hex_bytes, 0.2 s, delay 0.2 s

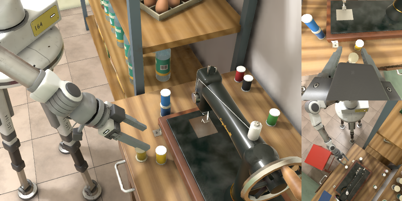R -38 718 541, 68 72 10, 14 0 -99, 54. Camera 801, -2 73 68, 100 3 0

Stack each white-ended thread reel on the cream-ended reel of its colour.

7FB82E81880F7E97FA51D
